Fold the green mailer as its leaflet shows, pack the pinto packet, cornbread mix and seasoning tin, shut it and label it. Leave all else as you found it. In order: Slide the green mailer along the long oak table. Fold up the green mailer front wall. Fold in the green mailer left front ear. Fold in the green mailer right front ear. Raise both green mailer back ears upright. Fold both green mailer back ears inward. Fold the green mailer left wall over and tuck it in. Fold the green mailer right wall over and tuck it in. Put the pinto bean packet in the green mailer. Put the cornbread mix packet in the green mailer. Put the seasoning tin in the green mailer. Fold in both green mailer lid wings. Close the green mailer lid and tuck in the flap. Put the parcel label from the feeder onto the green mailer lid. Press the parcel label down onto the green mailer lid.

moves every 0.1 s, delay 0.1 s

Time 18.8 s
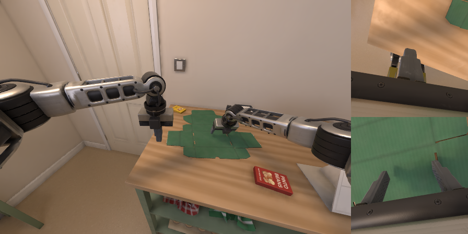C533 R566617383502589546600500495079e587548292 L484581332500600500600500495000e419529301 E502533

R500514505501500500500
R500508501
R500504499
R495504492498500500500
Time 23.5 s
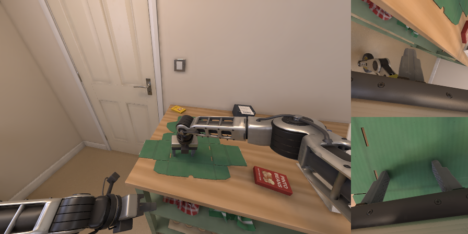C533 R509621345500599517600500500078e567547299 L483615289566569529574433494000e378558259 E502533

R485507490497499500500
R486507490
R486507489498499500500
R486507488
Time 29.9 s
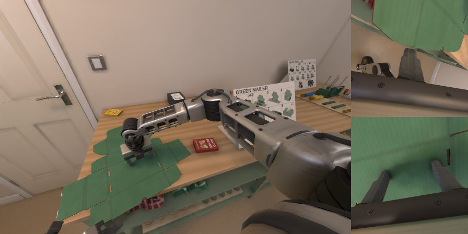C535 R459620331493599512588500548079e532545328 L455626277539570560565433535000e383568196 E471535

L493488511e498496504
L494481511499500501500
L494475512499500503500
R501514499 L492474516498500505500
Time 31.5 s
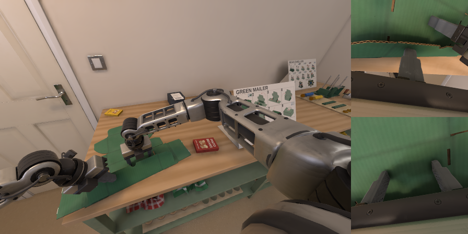C535 R459620331493599513588500547079e532545328 L442611306538588529578453542000e384558230 E471536

L495523511
L496521509
L497519508499500501500
hold
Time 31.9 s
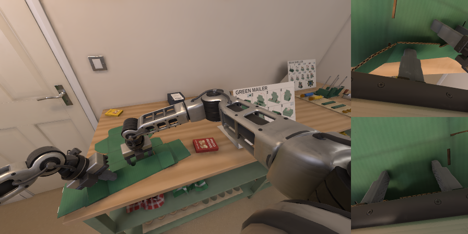C535 R459620332493599514588500547079e531545329 L441613308541588526577452541000e384559232 E471535

hold
hold
hold
hold
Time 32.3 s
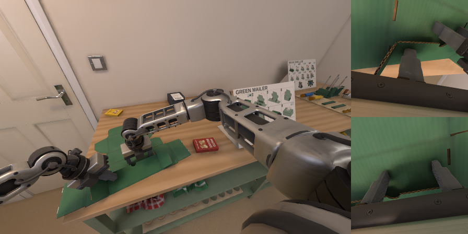C535 R459620332493599513588500547079e531545328 L441614308540588525578452541000e385559232 E471535

L502499499504498502500
L505488493507496504500
L508482484510495506500
L508483476512494506500
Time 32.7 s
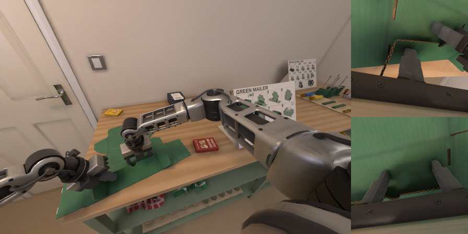C535 R459620331493599513588500547079e532545328 L443610304534587536578453541000e382557226 E471535

L505491467512493503500
L503500462509494501500
L500504465497500503500
L495506472484505507500
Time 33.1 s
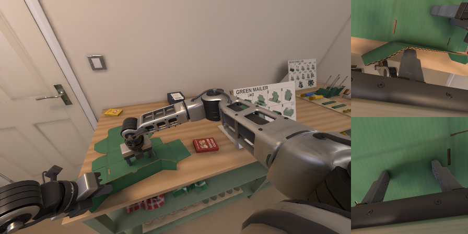C535 R459620331493599513588500547079e532545328 L445608291527583548577451541000e379557213 E471535

L487509482482506508500
L480513490487505506500
L474517500493502503500
L472519510
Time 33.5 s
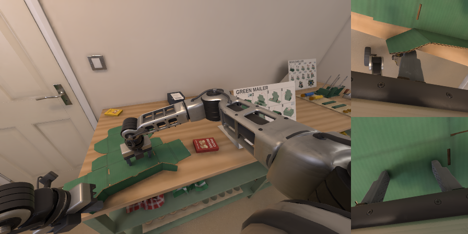C535 R459620331493599513588500547079e532545328 L438612283521594528584468543000e378554214 E471535

L475518519499500500500e501499505
L481513528499501499500
L491506533497501498500
L502503534495502498500
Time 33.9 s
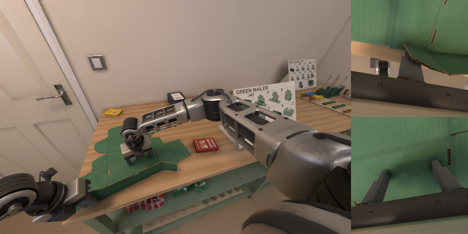C535 R459620331493599513588500547079e532545328 L428618292522594525584469544000e379555220 E471535

L513502532494502497500
L522501527493502496500
L527501517493503496500
L529500508493503497500
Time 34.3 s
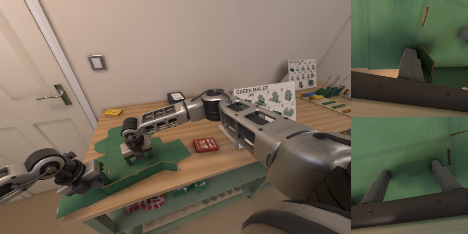C535 R459620331493599513588500547079e532545328 L435618305527595515584469544000e386557236 E471535

L525500499494502497500
L519501495496501497500
L511501496
L502501500
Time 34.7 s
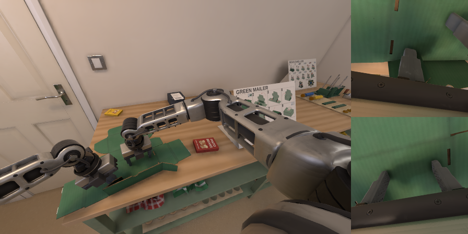C535 R459620331493599513588500547079e532545328 L445618304531595507584469543000e389558240 E471535

L487501504502499501500
L473501506505498503500
L465500496508497505500
L461498487509496507540
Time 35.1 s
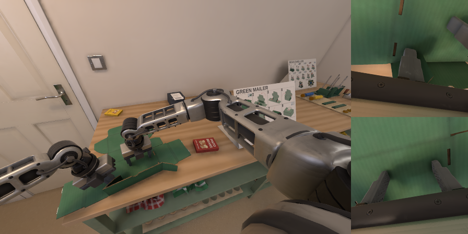C535 R459620331493599513588500547079e532545328 L438618305528595513585469543000e385556234 E471535

L459500493503497513500
R502511498499499500495 L459502505497499520540
R502502498 L466505511494500520536
R503489497498499500472 L474507511495499516500
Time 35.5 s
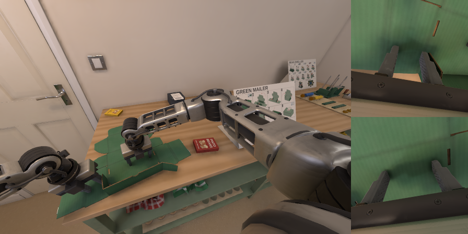C535 R459620331493599513588500547075e532544328 L421618303506599516588487545054e384553233 E471535

R508472494493499503500 L486512506497499510500
R517460490487499507467 L496515501
R525457485481499510500 L498515500
R529459482479499511487
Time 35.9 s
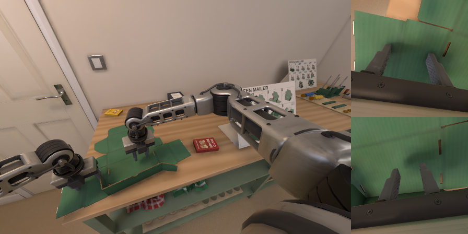C535 R466604326484599495587517547017e546540330 L416620306493599513589500546065e385553237 E471535

R534471477488500510500
R539486471500502508493e557492491
R542497468507504507500
R540506471509504506500
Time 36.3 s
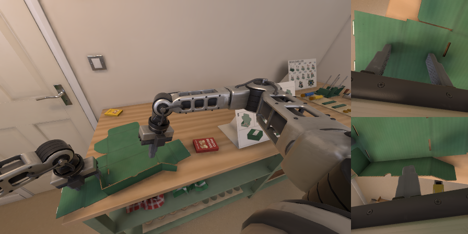C535 R481596316471595489584531544000e571537326 L416620306493599512589500546065e385552237 E471535

R528523483506502503500
R516537497503501501500
R513537509
R514529518
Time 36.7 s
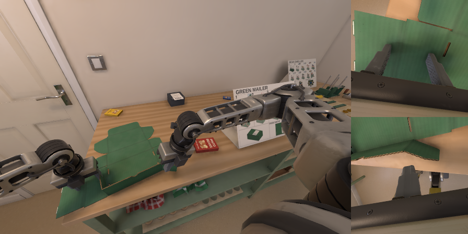C535 R493607310466594498584531544000e582542321 L416620306493599512589500546065e385552237 E471535

R510523525
R503520530
R495517532
R485513531498500499500
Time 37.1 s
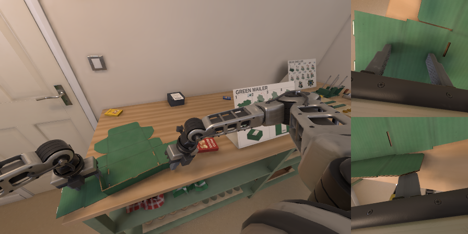C535 R496616321466594498584531544000e583544320 L416620306493599512589500546065e385552237 E471535

R476505524497499498500
R470502516495498497500e466500515
R466501506494498497500
R466501496493497496500
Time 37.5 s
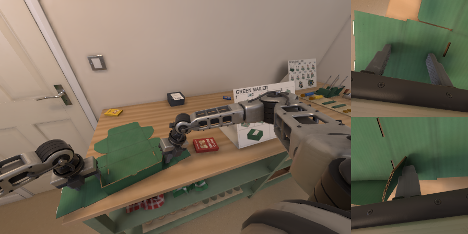C535 R486618329469595492584531544000e569545326 L416620306493599512589500546065e385552237 E471535

R471500487493497496500
R478500481493498497500
R486501479494499497500
R493501482496499498500
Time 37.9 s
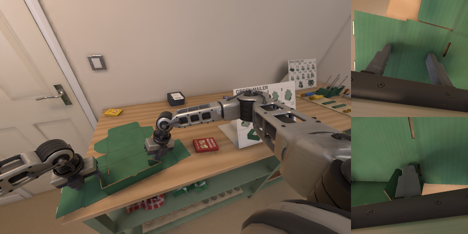C535 R475618321476595480585531543000e557547328 L416620306493599512589500546065e385552237 E471535

R497501490498499499500
R499501499
R502501511502501501500
R506502521504502502500
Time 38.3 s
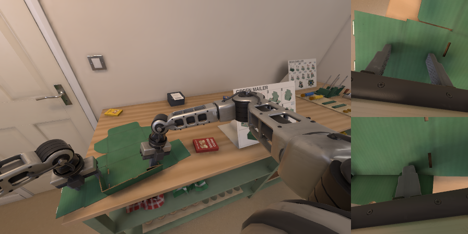C535 R474618319476595479584531544000e557547328 L416620306493599512589500546065e385552237 E471535

R517501525506502504500
R526500527508503504500
R525497530508502500500
R518495534507501495500 L498513500
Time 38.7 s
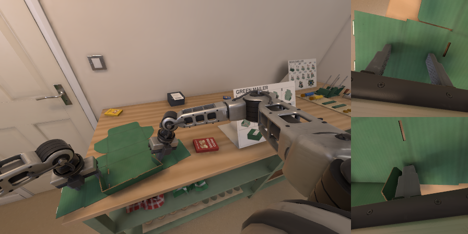C535 R483617330471595490585530544000e568545326 L415620306493599512589500546065e385552237 E471535

R507496543505501491500e487489505 L498504500
R499497551503500487500 L497495502500501499477
R495496552503499486500 L489490512498501498500
R495496548503499487500 L482489522496500497460
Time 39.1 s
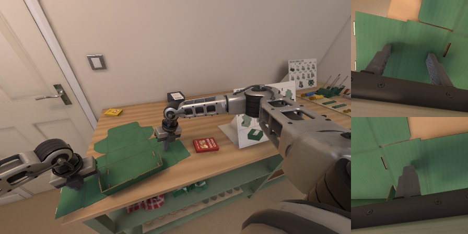C535 R486615352488599497588512545000e558542329 L414617307495599510589500546042e386551238 E471536

R496498539503500490500 L478493527494500497474
R497499528502500493500 L476496528494500497475
R499500514501500496500 L479497524495500497500
R500500504 L484497518497500498500
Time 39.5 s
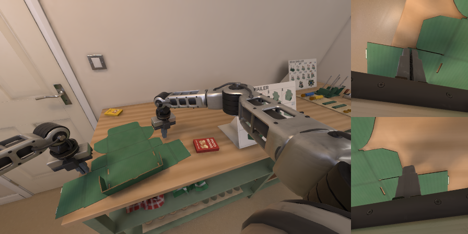C535 R485614364499600499589501546000e545541329 L405615318499600502589500546000e392549248 E471535

L491498510
L497500503500500500500
hold
hold
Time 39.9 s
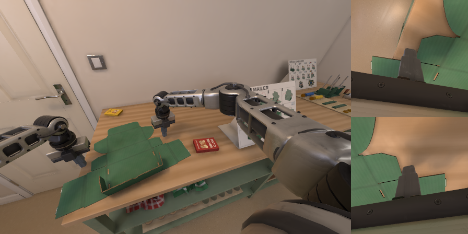C535 R485614365500600499589500546000e545541329 L402614321500600500589500546000e394549250 E471535

R500501500
hold
hold
R500501500
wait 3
R497511499 L501510502
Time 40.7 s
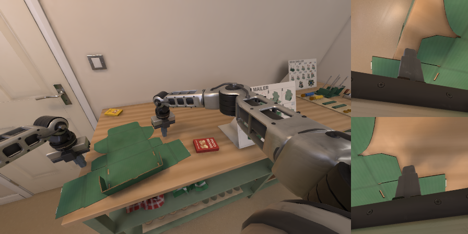C535 R485614365500600500589500546000e545542329 L402614321500600500589500546000e394549250 E471535

R495520498 L502519505
R493517497 L505517506
R493509497 L507509504500501500500
R495503497 L505503502
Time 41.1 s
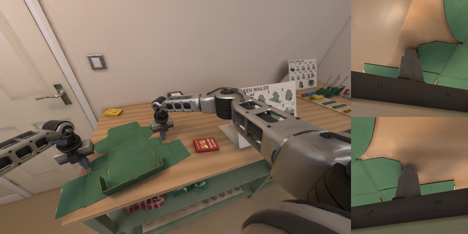C535 R482621364500600499589500546000e542545329 L403620323500600500589500546000e397552253 E471536

hold
R499499499500500500500 L502500501
R499497499 L502498501
R498494499 L503495501
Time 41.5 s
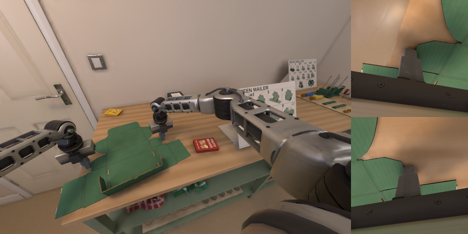C535 R482620364501600500589499545000e542545329 L403620323500600500589500545000e397552253 E471535

R497491499 L503491501
R496489498 L504489502
R495488498 L505488503
R494487497 L506488503
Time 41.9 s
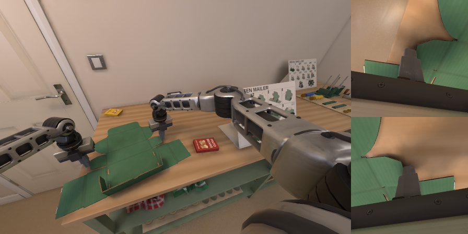C535 R482616363501600500589499545000e542543329 L404616324499600500589501545000e397550253 E471535

R494489496 L506489503
R499496499 L501496501
R505505502499500502500 L496505498
R507516504498500504500 L493515496502500496500
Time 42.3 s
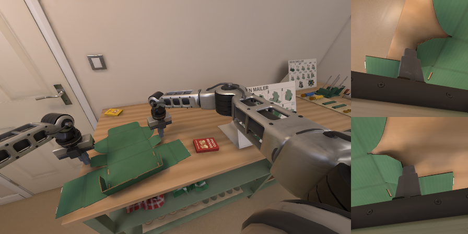C535 R482615363500600500589500545000e543542329 L404615324500600500589500545000e396549253 E471535

R506520503497500507500 L494520497503500493500
R500513500497500506500 L499513500503500494500
R495502498497500505500 L505502503503500495500
R491490496495500510500 L510490504506500490500
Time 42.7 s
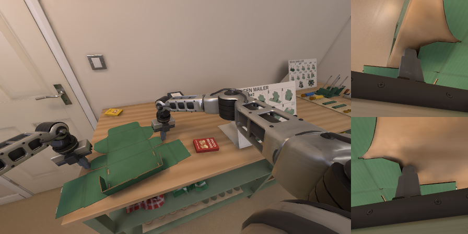C535 R482620363491600495589510545000e545546329 L404620324509599504589490545000e395553250 E471535

R489482494492500516500 L511482505508500484500
R480478489490500520500 L520478510510500480500
R471479484490500520500 L529478515510500481500
R465488481493499513500 L536487518507501487500
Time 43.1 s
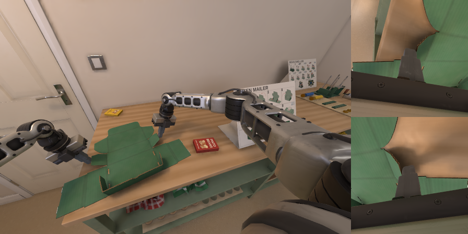C535 R475611360466592483582538542000e551547328 L411611327534592517582462542000e392554246 E471535

R469496484 L532496517
R470505484 L530504516
R473513486 L527513514
R479519489 L521519511
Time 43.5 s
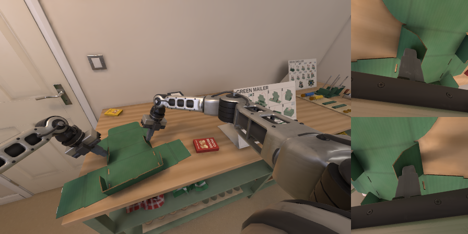C535 R461614353462591481581542541000e543550328 L425614335538591519581458541000e398556252 E471535

R485520493 L514520507
R493513496 L507513503
R499502499 L502504501
R504492502 L498496499
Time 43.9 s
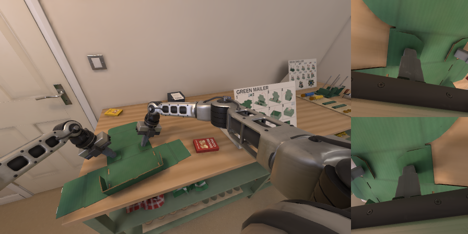C535 R458618351462591481581542541000e540552327 L428618336538591519581458541000e401558254 E471535

R510484506e510488504 L494491497
R521481511 L487486494
R529482513500500499500 L483483492
R531483508502500495500 L479486490
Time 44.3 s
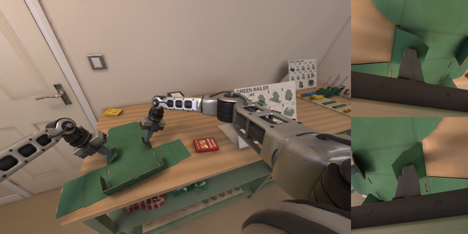C535 R468609356464591481581541541000e547547328 L422611333538591519581457541000e397556251 E471535

R529483498505500490500 L478489488499500501500
R524482483507502485500 L480489488498500504500
R520481471506505483500 L484487490496500508510
R516484462504510484500 L491484494492500514507
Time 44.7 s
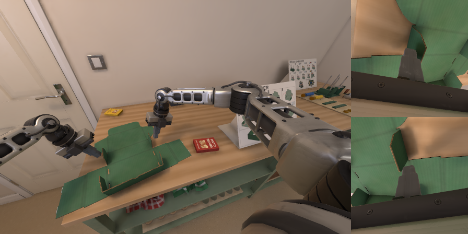C535 R477602349481598490589521541000e555538329 L415607329532593516583464542000e393552248 E471535

R513490456501514487500 L498482499489500517523
R511493454500515489500 L505488507488501516500
R511493457500515489500 L508496513488501513510
R508494464500512491500 L508499512491500509500
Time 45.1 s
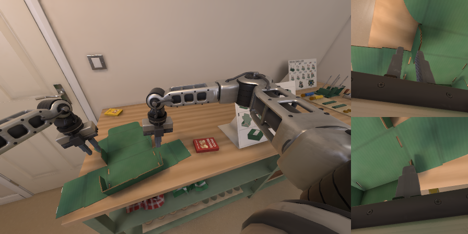C535 R482598329498600494598504521000e555533329 L415602331510600499589492545033e402544260 E471535

R506496474500509494500 L506499509494500506500
R503498486499505496500 L503500505497500504500
hold
L500500500500500500500
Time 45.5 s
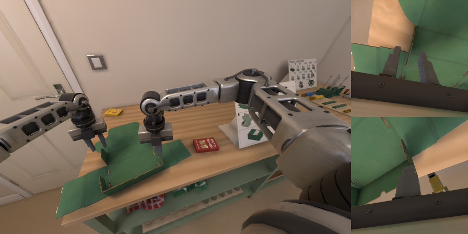C535 R484597322504600494599497512000e553532329 L417601334503600494589500546033e410543265 E471535

hold
L500500500
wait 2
R499500500
hold
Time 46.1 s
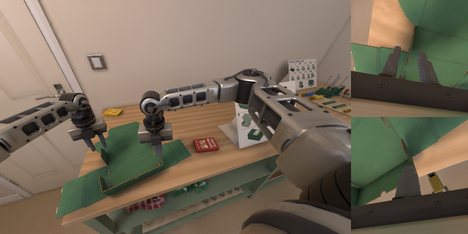C535 R484597322503600494599497512000e553532329 L417601334503600494589500545033e409543265 E471535

hold
hold
R500507500 L501507499
R500514501e499504501 L501514499
R498514504e497504501 L501518500
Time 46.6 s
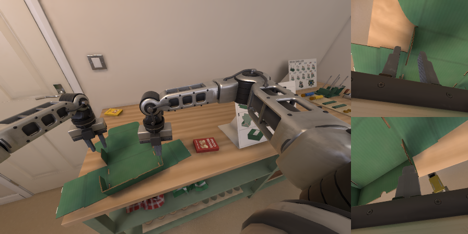C535 R484599322503600493599497512000e553533329 L417604333503600494589500545033e410544265 E471536

R496510508e496503501 L502519500
R495508510 L503519500
R496508509500500500500 L502515501500500500467
R498506505 L501509500
